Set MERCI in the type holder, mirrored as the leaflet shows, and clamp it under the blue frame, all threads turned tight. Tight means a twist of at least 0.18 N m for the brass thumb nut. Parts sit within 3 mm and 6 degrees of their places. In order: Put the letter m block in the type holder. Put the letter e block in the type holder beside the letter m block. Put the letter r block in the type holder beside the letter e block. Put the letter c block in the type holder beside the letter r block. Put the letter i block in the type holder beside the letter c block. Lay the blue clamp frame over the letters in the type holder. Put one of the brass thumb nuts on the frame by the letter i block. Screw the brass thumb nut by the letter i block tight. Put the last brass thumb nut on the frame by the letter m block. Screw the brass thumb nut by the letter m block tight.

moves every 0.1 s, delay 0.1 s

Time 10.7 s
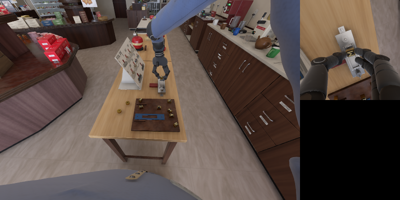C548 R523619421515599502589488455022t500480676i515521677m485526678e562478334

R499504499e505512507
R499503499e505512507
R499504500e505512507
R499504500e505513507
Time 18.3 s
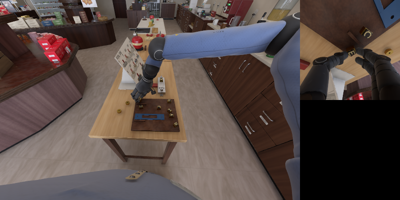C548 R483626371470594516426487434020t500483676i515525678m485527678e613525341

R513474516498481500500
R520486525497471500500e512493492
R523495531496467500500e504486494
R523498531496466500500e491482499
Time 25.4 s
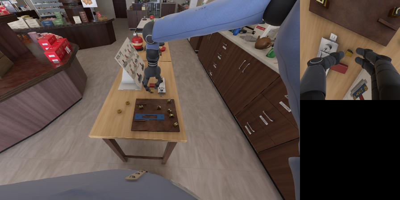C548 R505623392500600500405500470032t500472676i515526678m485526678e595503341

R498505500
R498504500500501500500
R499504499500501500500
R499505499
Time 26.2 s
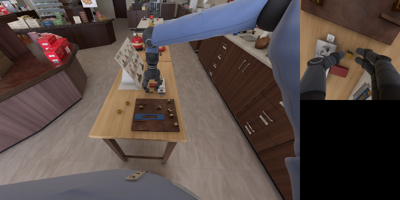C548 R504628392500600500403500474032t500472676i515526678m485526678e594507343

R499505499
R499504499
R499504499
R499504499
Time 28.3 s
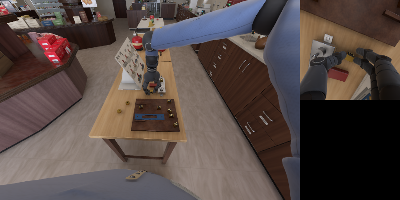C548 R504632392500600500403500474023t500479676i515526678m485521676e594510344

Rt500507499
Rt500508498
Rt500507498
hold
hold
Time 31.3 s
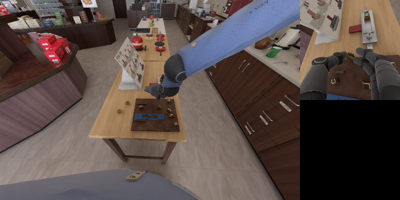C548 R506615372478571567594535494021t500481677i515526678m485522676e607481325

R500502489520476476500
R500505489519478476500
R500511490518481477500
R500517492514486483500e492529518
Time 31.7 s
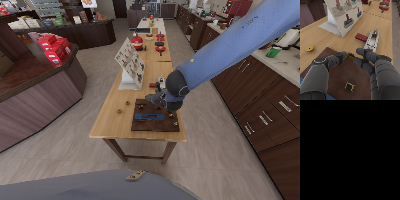C548 R507617367474557578591489539021t500481677i515526678m485522676e603485330

R499520494509492489500e497532517
R498515496505496494500e505528512
R499508498e510519506
R499503499e509511502
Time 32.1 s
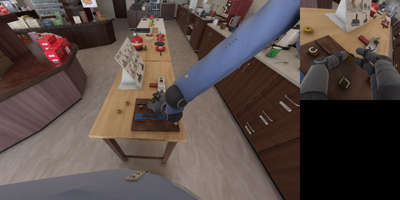C548 R507624364472550582580466549021t500481677i515526678m485522676e600496337

R498500499e508507500
Re507504499
hold
hold
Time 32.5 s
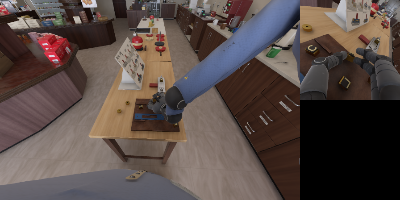C548 R507625365472550582580465549021t500481677i515526678m485522676e600498337

hold
hold
R498498498
R497498497
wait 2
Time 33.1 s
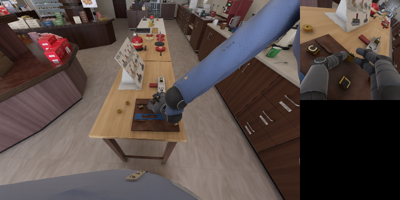C548 R507625364472550582580465549021t500481677i515526678m485522676e600497337

hold
R498500499
R498502500
R498504500
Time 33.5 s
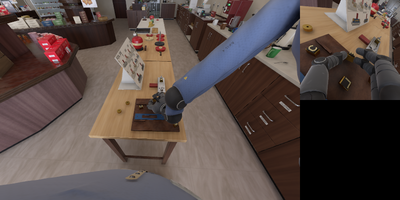C548 R507626365472550582580465549021t500481677i515526678m485522676e600498338

R498504499
R498504498
R498502498
hold
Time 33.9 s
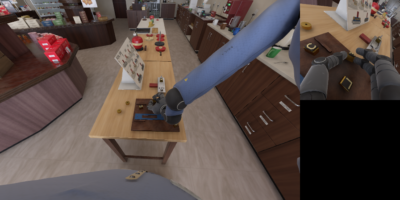C548 R507628365472550582580465548021t500481677i515526678m485522676e602502338

R497498498
hold
R498499499
hold
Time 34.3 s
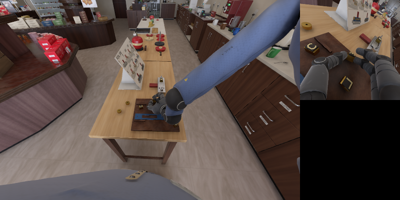C548 R507628365472550582580465549021t500481677i515526678m485522676e602502338

hold
hold
Rt500504499m500495498
Rt500501500m500499500
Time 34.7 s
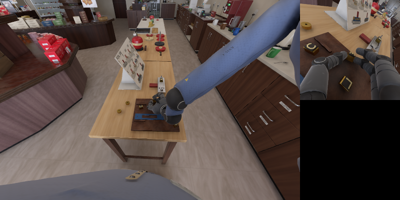C548 R507628365472550582580465549021t500481677i515526678m485522676e603502338

Rt500499500i500501500m500501500
Rt500497500i500503500m500502500
Rt500496500i500504500m500503500
R497498498i500501500
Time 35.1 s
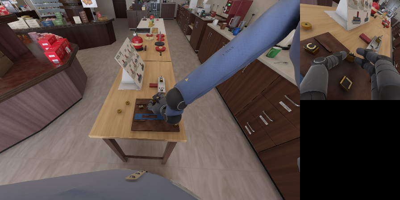C548 R507628365472550582580465549025t500479677i515528678m485524677e603502338

Rt500497500i500498500
R498497498t500495500i500497500m500500501
R499495499
R498492499
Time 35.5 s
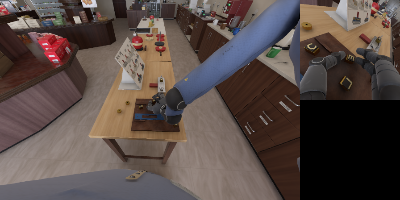C548 R507627365472550582580465549031t500474677i515527678m485526677e602501338

R498492499
R498493499
hold
R498498498m500501500
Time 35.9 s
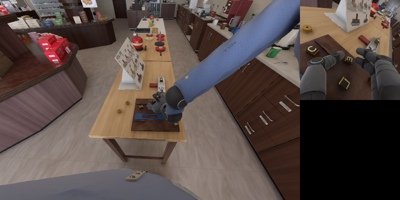C548 R507625365472550582580465549032t500472677i515526678m485526678e602498337

hold
hold
R498500500491501498500
R499502501482502497500
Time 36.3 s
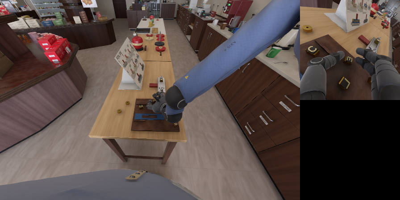C548 R507625365472550582580465549032t500472677i515526678m485527678e601498337

R499503499487501498500
R498505498495500499500
R499504500
hold
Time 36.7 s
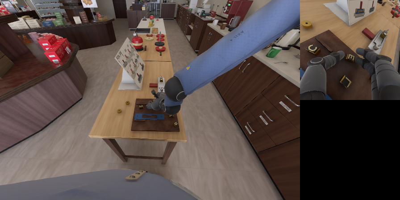C548 R507628365475564573580471553032t500472677i515526678m485527678e603492334

hold
Rt500500499
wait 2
R499499500
hold
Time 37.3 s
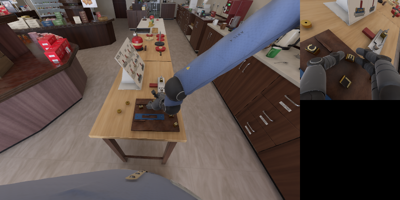C548 R507628365475564573580471553032t500472676i515526678m485527678e604493334

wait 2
Rt500505501m500495500
Rt500507500m500492498
Rt500508499m500492497
Rt500509498m500492497
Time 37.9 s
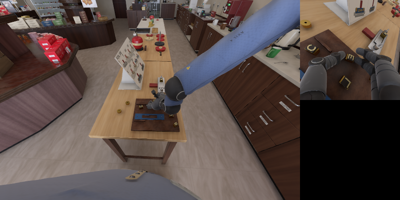C548 R507628365475564573580471553026t500476677i515526678m485523677e604493334

Rt500508498m500492497
hold
hold
Rm500492497
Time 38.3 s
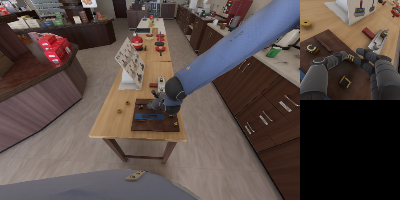C548 R507628365475564573580471553022t500480676i515526678m485521676e604493334

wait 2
R499494499
R499488500
R500477504e509482486
R502470510500502501500e513477481
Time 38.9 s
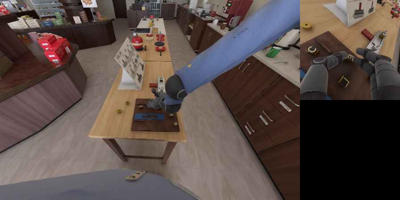C548 R508626365475564573580471553022t500480676i515526678m485521676e604491332

R506475525500505502500e520487484
R511486541499508503500e524502490
R516495553499510504500e524511495
R517498559499511504500e519515499
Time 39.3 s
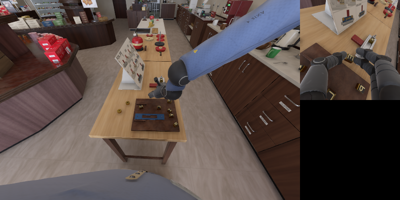C548 R512616380480564574586475545022t500480676i515526678m485521676e610484326

R518498561500511504500e514516502
R517498558500511504500e510516504
R515498552501510504500e505516506
R512499543501509503500e501512506
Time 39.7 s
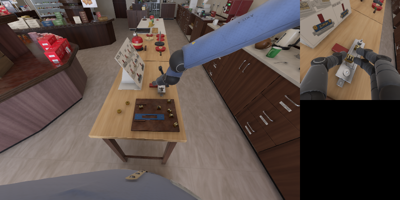C548 R520616403487564576593481532022t500480676i515526678m485521676e616490326

R507500528501506502500
R502501513501503501500
R500501503
R499501500
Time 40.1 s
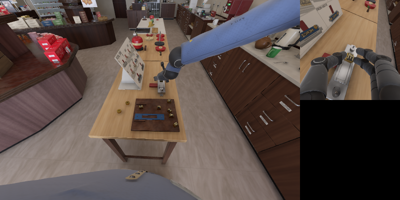C548 R524617417492563577596484523022t500480676i515526678m485521676e616493328

hold
hold
hold
R498500499
R498502499499500500500
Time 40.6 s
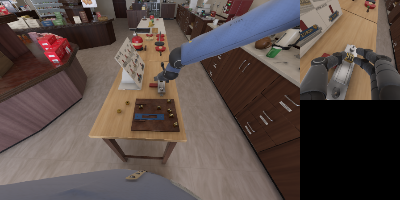C548 R524617417492563577596484523022t500480676i515526678m485521676e616494329

R498504499498500500500
R499504500
R499504500
R499504499
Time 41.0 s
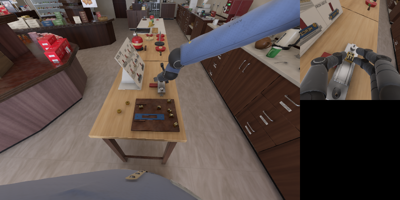C548 R524619417492564576596484523022t500480676i515526678m485521676e615495329

R498504499
R498503500
R499503500
R499503499
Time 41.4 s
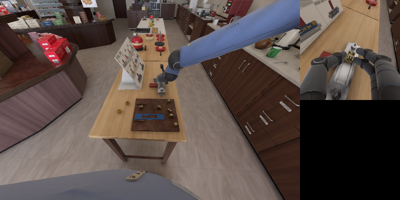C548 R524621417492564576596484523022t500480676i515526678m485521676e615497330

R500503499
hold
R501500500
R500500500500500496500
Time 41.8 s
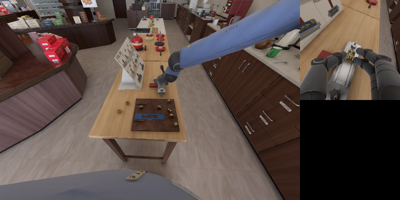C548 R524623418492564576596484523022t500480676i515526678m485521676e615498331

R498500500499500492500
R495500500499500490500
R495500501500501489500
R496500501500501493500
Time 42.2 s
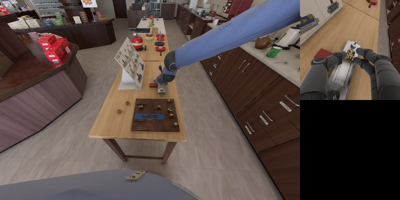C548 R524624418497565576594477524022t500480676i515526678m485521676e608496333

R497499500500500497500
R499499499
hold
hold
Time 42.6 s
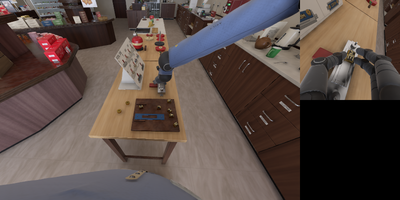C548 R523624418502565576592469524022t500480676i515526678m485521676e602494335

hold
Rt500505498m500493497
Rt500502499m500497499
Rt500499500m500501500
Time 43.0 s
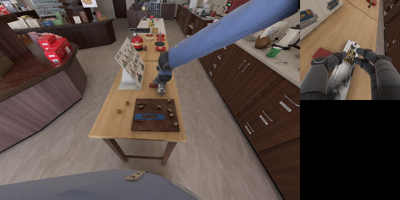C548 R523624418503565576592469523022t500480676i515526678m485521676e602494335

Rt500498500i500502500m500502500
Rt500497500i500503500m500503500
R499497500t500498500i500501500
R499493499t500496500i500498500
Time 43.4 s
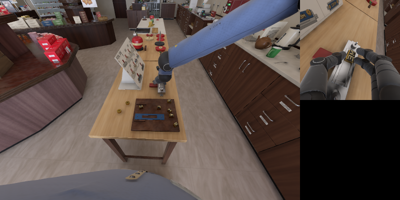C548 R523624418503565576592469523025t500478676i515527678m485523676e602494335

R499488499t500496500i500498500m500500501e501492496
R500482497499500500500m500501501
R500478492498501500500t500498500m500501501
R502484478495502500500m500501501
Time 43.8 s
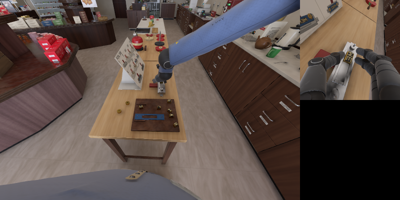C548 R523619418502566575592469524030t500473676i515526678m485525677e602490333

R505492463491503500500
R508496449487504500500e507483486
R510498438484505501500e509481484
R509497433482506501500e512482483
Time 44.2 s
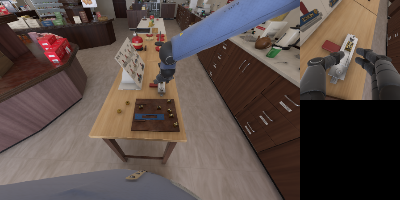C548 R526615403505574567593473524032t500472676i515526678m485526678e604482327

R510498433482506501500e515485483
R510499433482506502500e518489483
R510498433482506502500e521491483
R511498433482505502500e523494482
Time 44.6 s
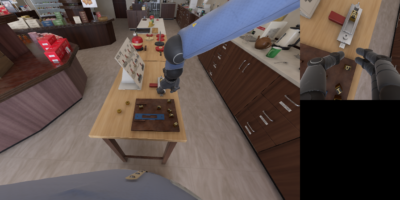C548 R531615373506589546596482521032t500472676i515526678m485526678e611475319

R511499433481505503500e526497481
R510499434481506503500e529501483
R510501434482506503500e530505485
R509507439483505504500e529511488
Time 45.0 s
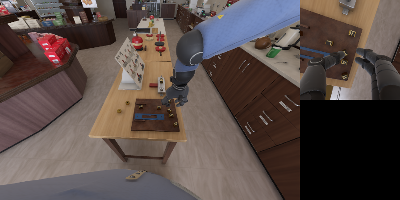C548 R535615347505597525598490518032t500472676i515526678m485526678e621472311

R507512449486504503500e526516495
R505511466490502502500e518515499
R502507483494501501500e512511500
R499503493e506507501
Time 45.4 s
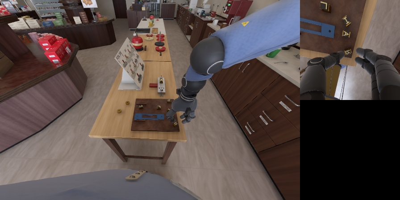C548 R539619321501600503599499512032t500472676i515526678m485526678e630477308

R498501497498501500500e504504500
hold
hold
R497502499
